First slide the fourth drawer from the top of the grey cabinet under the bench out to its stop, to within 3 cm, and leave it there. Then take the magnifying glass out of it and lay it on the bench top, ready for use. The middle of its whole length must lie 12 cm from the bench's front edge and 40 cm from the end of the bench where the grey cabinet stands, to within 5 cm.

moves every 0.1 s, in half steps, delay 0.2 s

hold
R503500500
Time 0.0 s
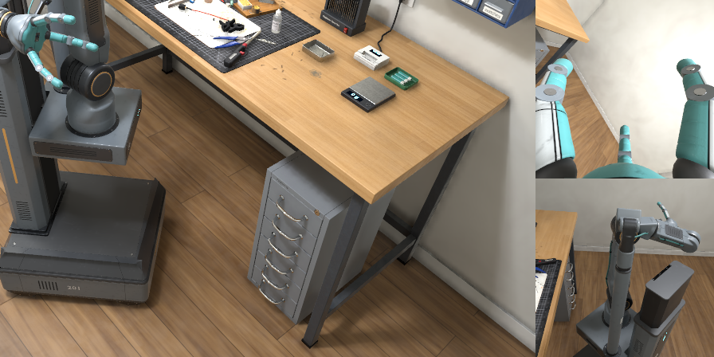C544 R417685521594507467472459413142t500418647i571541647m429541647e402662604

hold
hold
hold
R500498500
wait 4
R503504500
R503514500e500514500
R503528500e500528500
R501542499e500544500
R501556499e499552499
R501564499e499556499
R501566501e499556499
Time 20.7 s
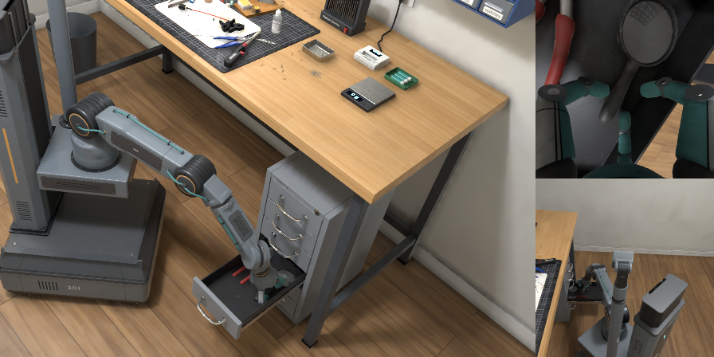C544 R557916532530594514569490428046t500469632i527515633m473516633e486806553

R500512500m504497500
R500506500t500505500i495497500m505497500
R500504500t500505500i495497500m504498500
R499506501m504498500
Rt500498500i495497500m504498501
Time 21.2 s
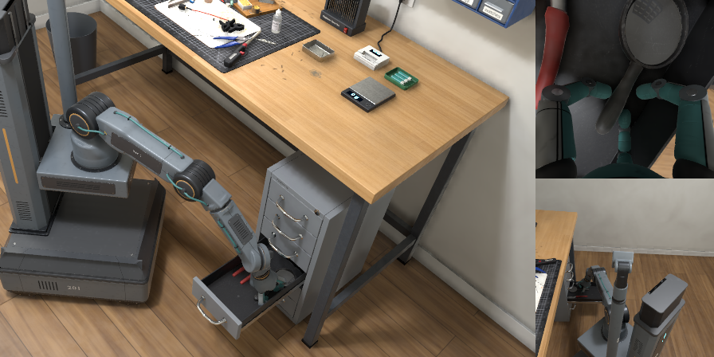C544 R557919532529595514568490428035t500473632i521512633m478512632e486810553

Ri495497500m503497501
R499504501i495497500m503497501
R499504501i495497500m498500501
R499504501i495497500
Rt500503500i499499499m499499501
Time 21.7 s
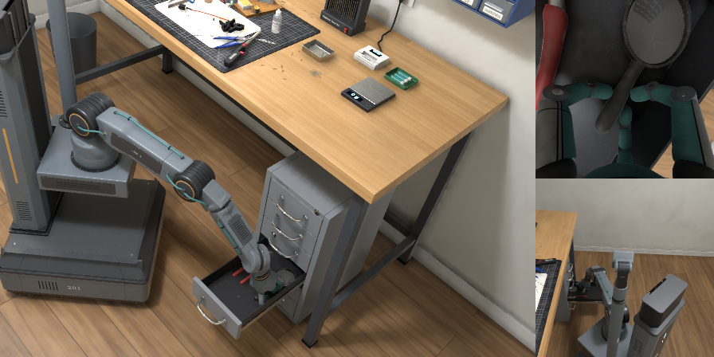C544 R557920532529595514568489428025t500473633i514508633m484510632e486811553

R499504501t500509497i493495494m507495496
Rt500514493i486491487m515491490
R499504501t500517491i481488482m518488486
Ri484487484m514489488
Rt500517492i488485488m511489491
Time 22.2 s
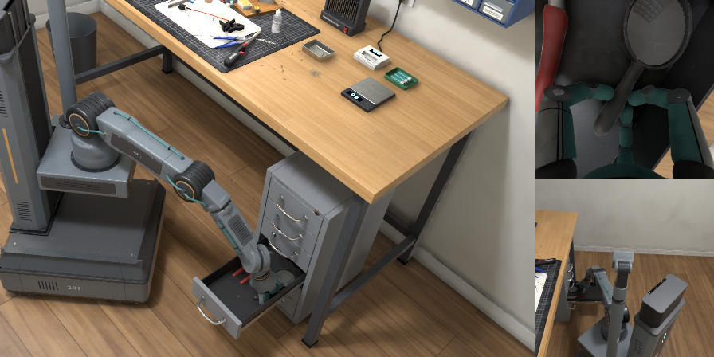C544 R557920532529595514568490428016t500476631i507508630m491509629e486811554

Ri489485488
hold
Rt500517491i490484487m511489489
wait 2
R500494500
R500486500i491483486
R497468497
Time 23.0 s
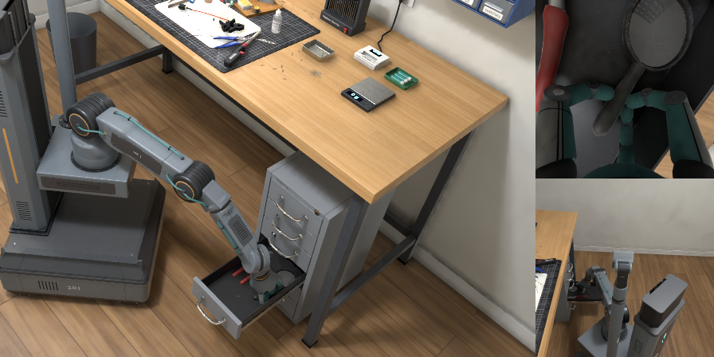C544 R557920532529595515568490428014t500476632i504508630m492508629e486812553

R491450492t500514492i495484491m506491493
R476438476503500497500t500513493i497485493m504492495
R456434459506500494500t500514492i496484492m505491494
R436434440510500490500t500517490i495483490m507490493
R423430424511500489500t500519489i493482488m509489491
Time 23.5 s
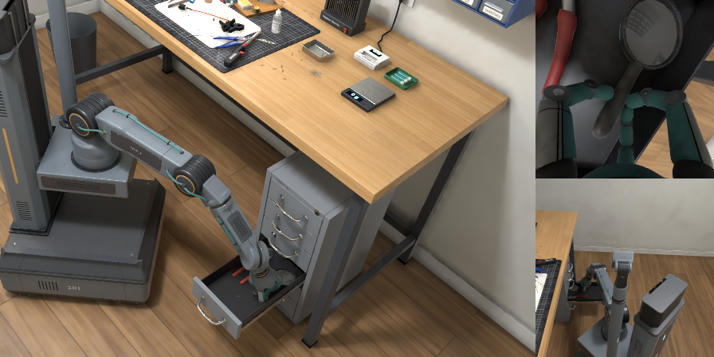C544 R555913531530594515568490428014t500476632i505508631m492508630e486804552

R423420424514498489500i492481487m509489490
R429406430515498487500i493481487
R442388445515498487500
R455380458515500487500
R467388470513500490500
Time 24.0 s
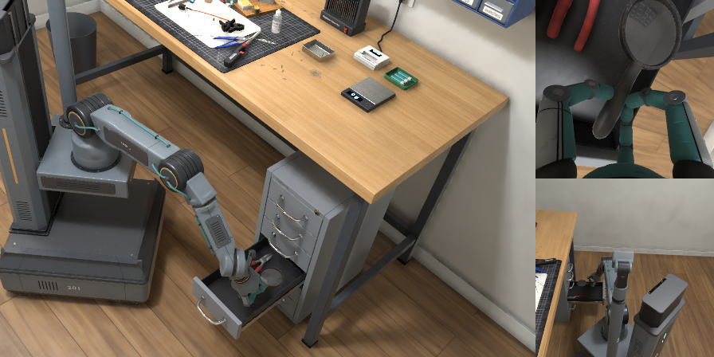C544 R541898517537590523568490427014t500476632i504508631m492508630e477787540

R477406480511500491500
R486438489t500519488i494480487m508489491
R494466494503498497500
hold
hold
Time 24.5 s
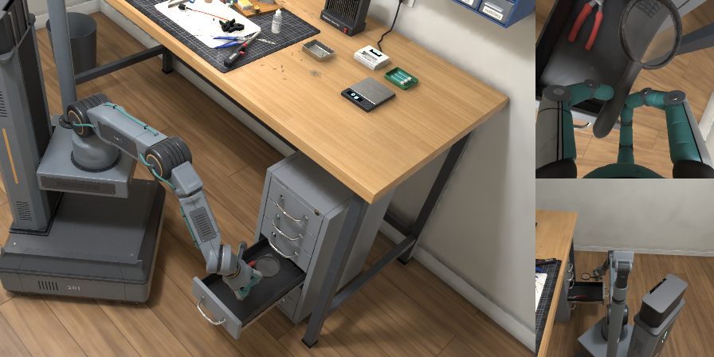C544 R536879512543586529567491427014t500476632i505508631m492508630e468772534

Ri495480488m508489492
hold
R497486503
R493464507
R490430513
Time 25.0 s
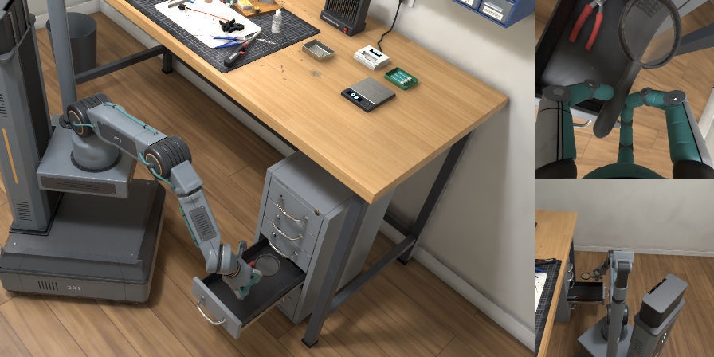C544 R536878512543586529568491427013t500476632i505507631m492508630e468771534

R486394520
R482370524501500499500
R479356527t500519487i495480488m506488492
R478352528
R478350528501500499500
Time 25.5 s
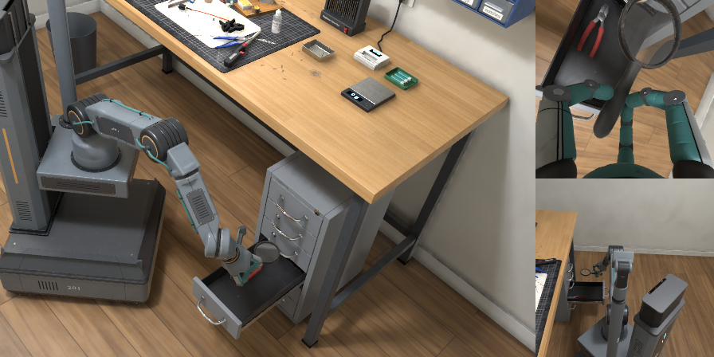C544 R534861515543585529568491427013t500476632i505507631m492508630e465759538

R478348528
R478350528
R478350528501500499500
R478350528
R478350528500500497500
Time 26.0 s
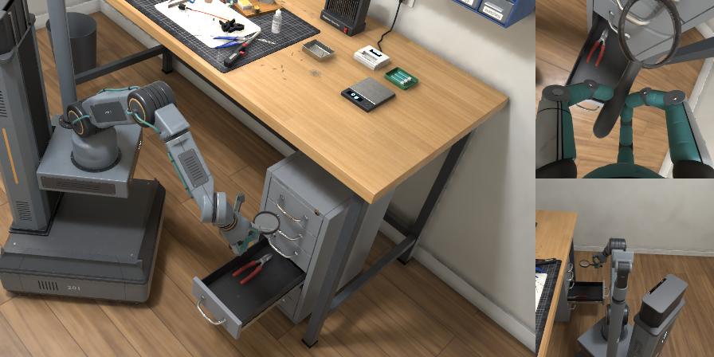C544 R529832520544585529567490427013t500476632i505507631m492507630e456737547

R478350528i496481489
R478350528
R478350528501500499500
R478350528
R478350528501500499500m505487492
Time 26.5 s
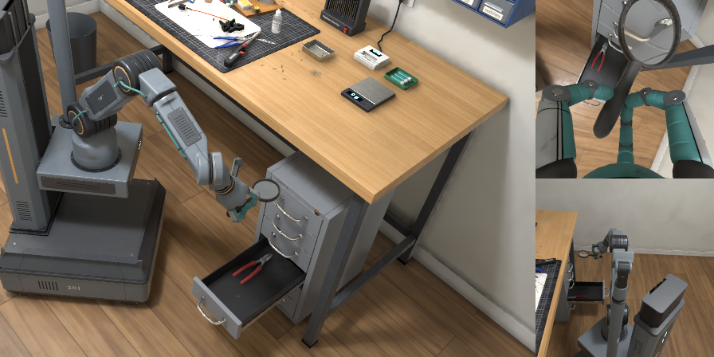C544 R525802526545584529567489427013t500476632i505507631m492507630e445721558

R479352530
R478352528500500497500
R479352530
R479350530
R485352535501500499500
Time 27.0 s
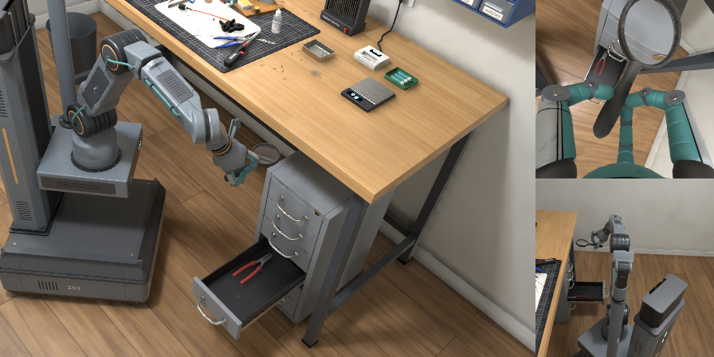C544 R521772532546584529567488426013t500476632i505507631m492507630e436712567

R490356544
R503364559500500497500
R519376575t500520486i496482490m505486492
R539398595500500497500
R556426609
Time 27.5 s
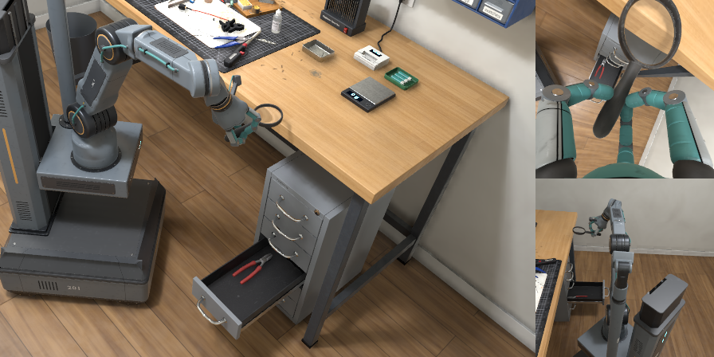C544 R519743540547584528566488426013t500476632i505507631m492507630e432709573

R570458617
R580482621500502500500
R584500623499502501500
R588512624496500504500
R585526616493500507500
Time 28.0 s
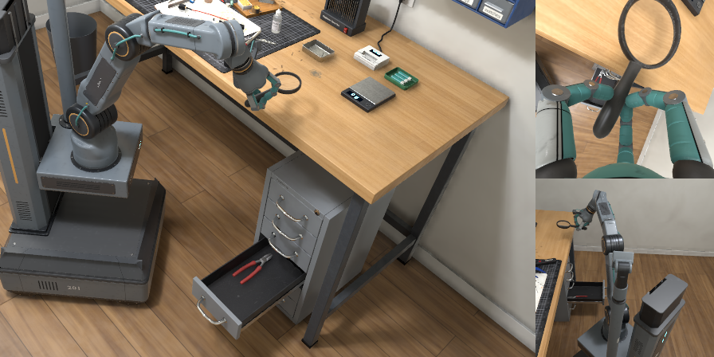C544 R531732562547584527566487426013t500476632i505507631m492507630e437709580

R577542601490500510500
R564554580490502510500
R547558558490502510500
R531554539492500509500
R519546524493500507500
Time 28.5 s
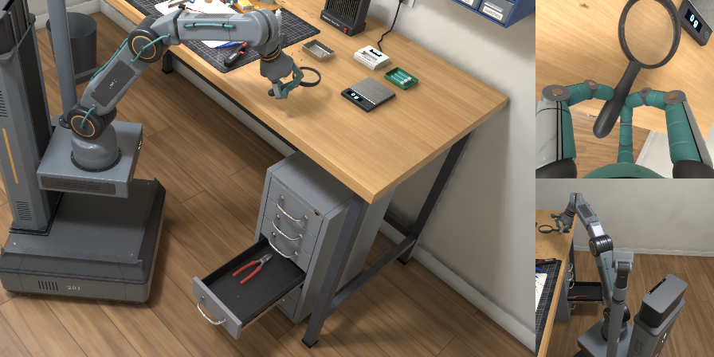C544 R547740583542588522566487426013t500476632i505507631m492507630e450713587

R511532514i497482491
hold
hold
hold
R499498499500500500500
